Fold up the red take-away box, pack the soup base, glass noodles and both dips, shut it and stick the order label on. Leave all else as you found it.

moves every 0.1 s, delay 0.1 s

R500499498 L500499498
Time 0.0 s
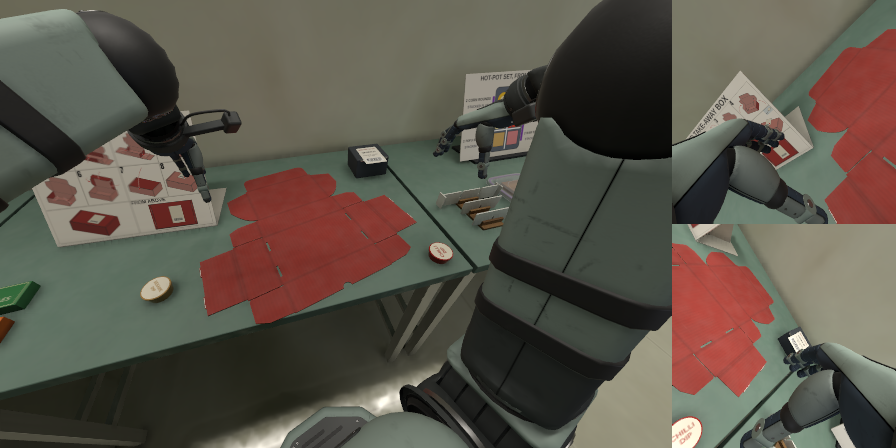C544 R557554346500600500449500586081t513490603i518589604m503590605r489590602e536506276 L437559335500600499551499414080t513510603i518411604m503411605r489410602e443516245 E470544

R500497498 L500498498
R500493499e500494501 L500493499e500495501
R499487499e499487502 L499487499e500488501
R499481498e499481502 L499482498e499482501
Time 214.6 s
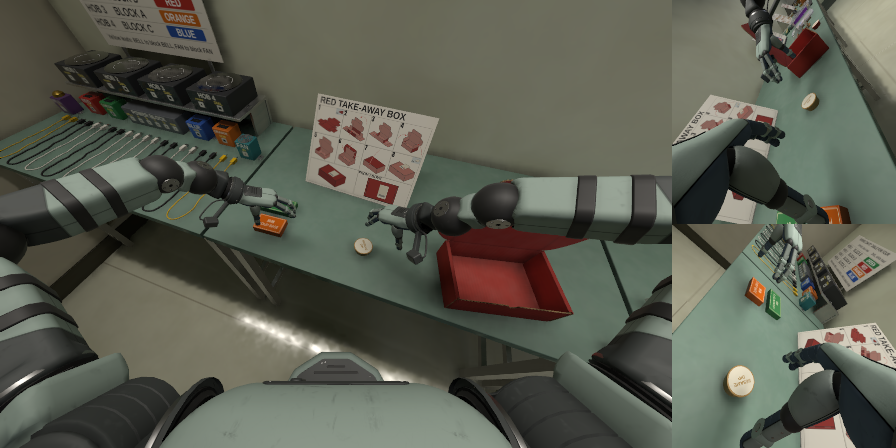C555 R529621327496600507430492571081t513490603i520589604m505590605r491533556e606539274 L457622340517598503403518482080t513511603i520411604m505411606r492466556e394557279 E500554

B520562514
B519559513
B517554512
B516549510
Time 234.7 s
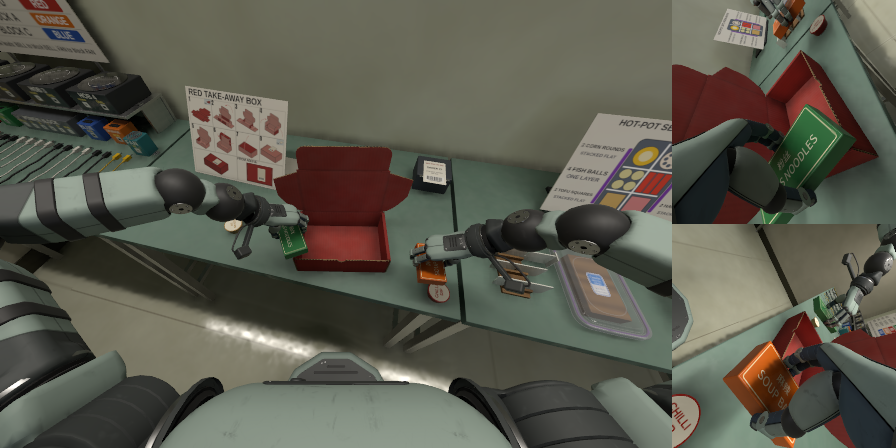C555 R553621307502599517401500512053t513506604i520571605m505571605r491536547e620555249 L468621328494599516407500464053t512493604i520428606m506428605r492464547e391550280 E500554

B497489498
Rt499522497
hold
hold
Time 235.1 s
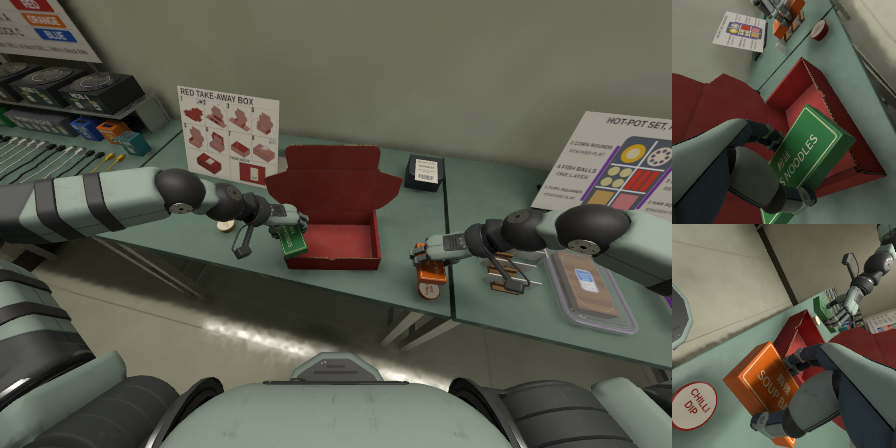C555 R553621307502599517401500512053t512506604i520571605m505571605r491536547e620554249 L468621328494599516407500464053t512493604i520428606m506428605r492464547e391550280 E500554

hold
hold
hold
hold
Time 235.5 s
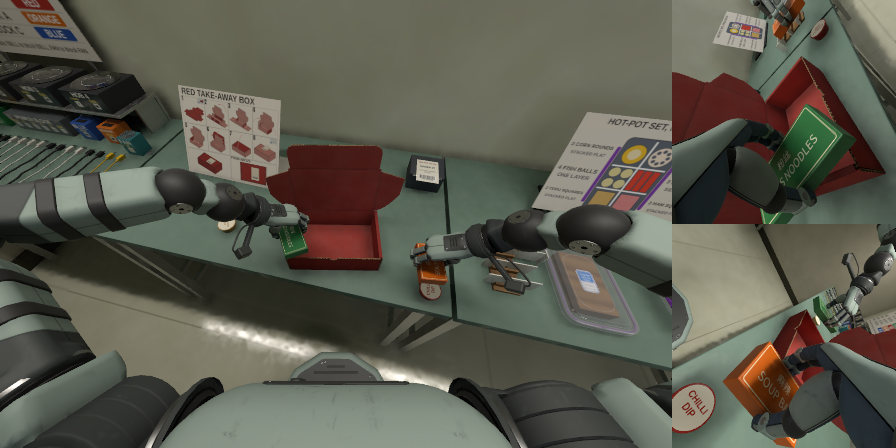C555 R554621307502599517401500512053t512506604i520571605m505571605r491536547e621555249 L469621328494599516407500464053t512493604i520428606m506428605r492464547e392549280 E500554

hold
L500500500500501500500
Rt502522497 L506501506500507500500
L513503512500514500500
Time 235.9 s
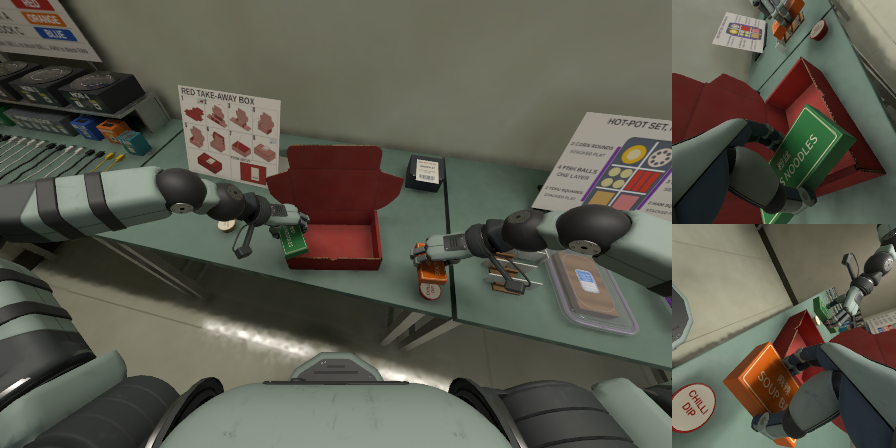C555 R554621307502599517401500512053t512506604i520571605m505571605r491536547e621555249 L469621328494599516406500466053t512493604i520428606m506428605r492464547e392549280 E500554

L517504515500517500500
L518505516501517500500
L517505516501517500500
L515504514501516500500
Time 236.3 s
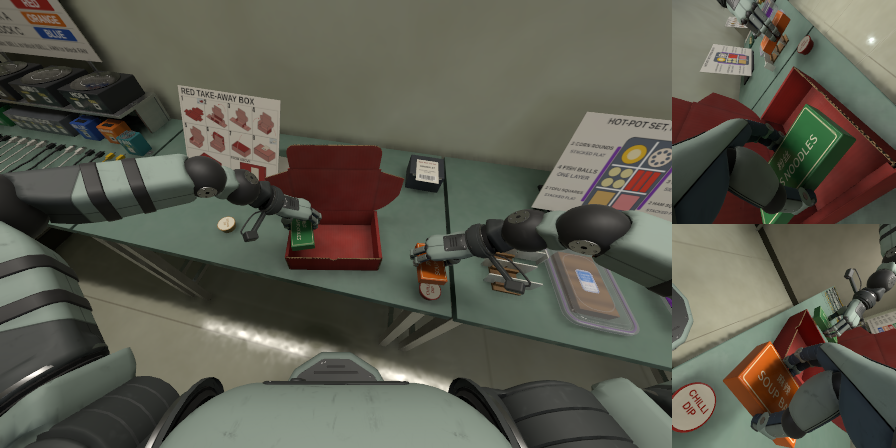C555 R554621307502599517401500512053t512506604i520571605m505571605r491536547e621555249 L476623335498599517401500489053t512493604i520428606m506428605r492464547e399550287 E500554

L509502508500510500500
L503500502500504499500
hold
hold
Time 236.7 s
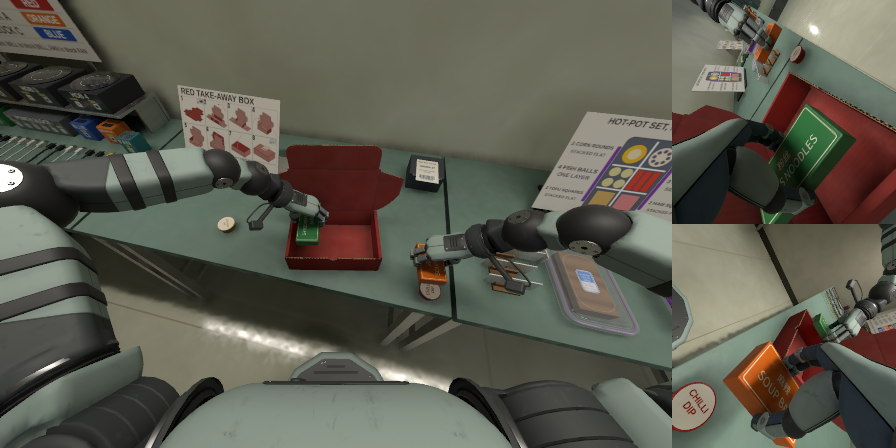C555 R553621307502599517401500512053t512506604i520571605m505571605r491536547e621555248 L480624338501599517400501502053t512493604i520428606m506428605r492464547e405550292 E500554

L499499499
hold
L499508498
L498524496t502479498m499511498
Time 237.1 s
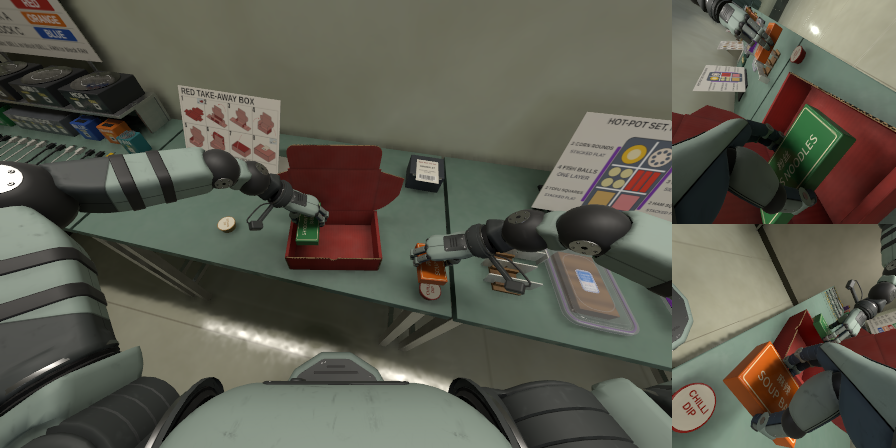C555 R554621307502599517401500512053t512506604i520571605m505571605r491536547e621555249 L480625338501598517400501502053t512493604i520428606m506428605r492464547e405550292 E500554

L497535495500500501500
L498537496e502521508
L499533498e503522508
L500528499
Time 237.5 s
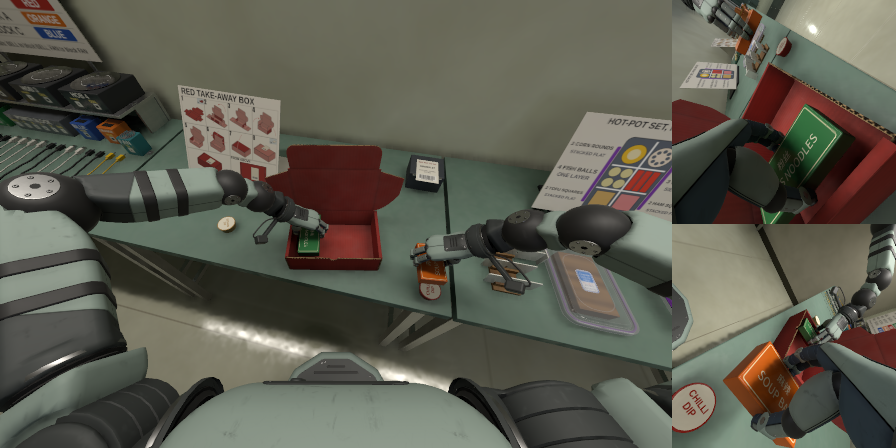C555 R554621307502599517401500512053t512506604i520571605m505571605r491536547e621555249 L479639337500599517400500502053t513493605i520428606m505428605r492464547e405557294 E500554

L500522499
L499519499
L499513499
L499506499
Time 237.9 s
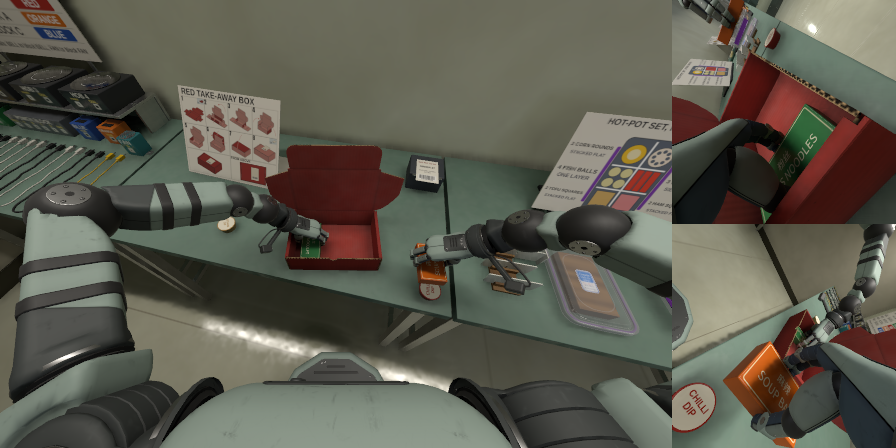C555 R554621307502599517401500512053t512506604i520571605m505571605r491536547e621555249 L479649337500599517400500502053t513493605i520428606m505428605r492464547e406563296 E500554

Lt500479497
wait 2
Lt500489500i500505500m500505499
L500499499t501500500i500501500m500501500
Lt500501500i500499500m500499500
hold
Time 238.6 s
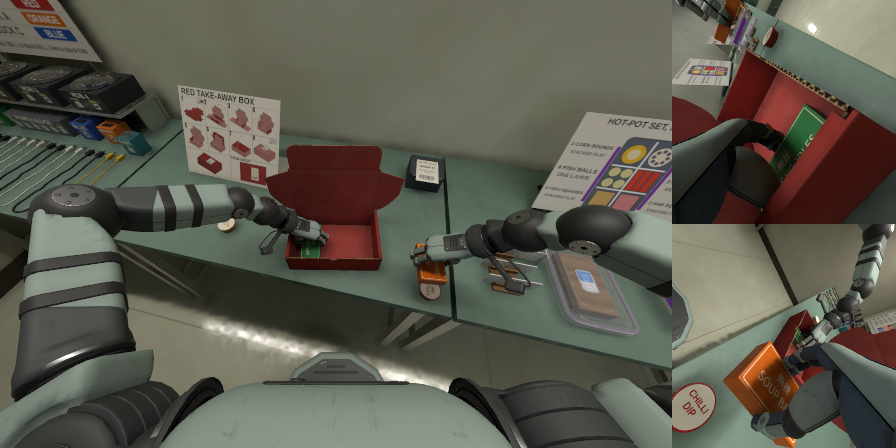C555 R554621307502599517401500512053t512506604i520571605m505571605r491536547e621555249 L479649337500599517400500502055t513495605i520427606m505428605r492464547e407564297 E500554

Lt500499500i500499500m500499500
Lt500501500i500498500m500499500
Lt500505500i500495500m500495500
Lt500506500i500495500r500501504
Lt500504500i500497500r500502505
Lt500501500r500502506
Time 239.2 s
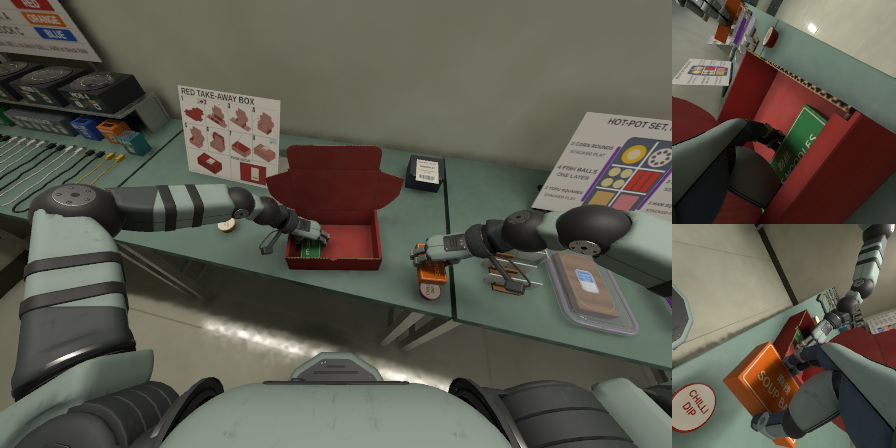C555 R554621307502599517401500512053t512506604i520571605m505571605r491536547e621555249 L479649337500599517400500502066t513501605i520422606m505422605r492465549e407564297 E500554

Lr500501505
hold
Lt500499500
hold
hold
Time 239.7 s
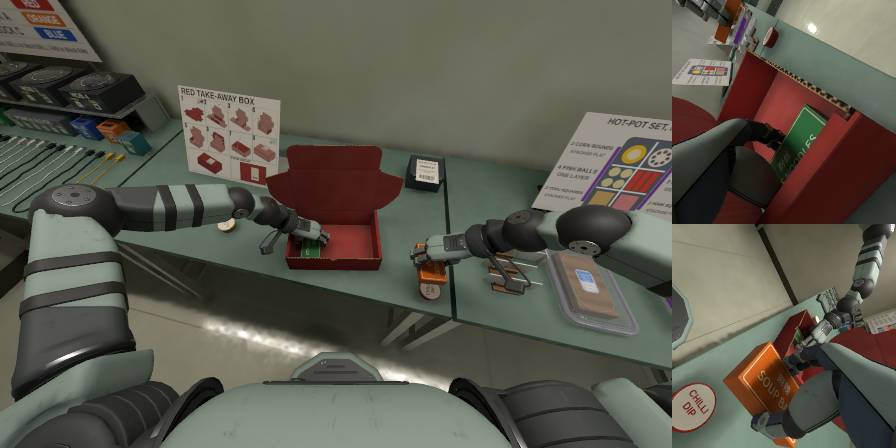C555 R554621307502599517401500512053t512506604i520571605m505571605r491536547e621555249 L479649337500599517400500502066t513500605i520421606m505422605r492466555e407564297 E500554

R485499511500499500500 L499478499t500504500i500496500m500496500
R469500523500498500500 L499457499t500507500i500493500m500492500
R460502528500497499500 L499446500t500507499m500492500
R459502529501497500500 L496449499500499500500i500496499e493476488
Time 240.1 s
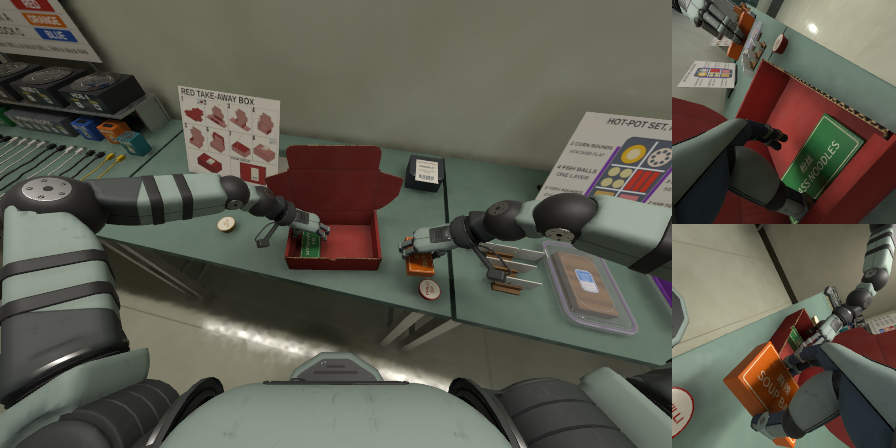C555 R548621312502599517401500511053t512506604i520571605m505571605r491536547e616547257 L479641337500598518400500502074t513504605i520417606m505418605r492466555e405559295 E500554

R460501528501497501500 L483460501500495500500t500503500
R460501527501497501500 L469474503500490500500
R460501528501497500500 L457488506500486500500
R460501529500498500500 L450498507500484500500
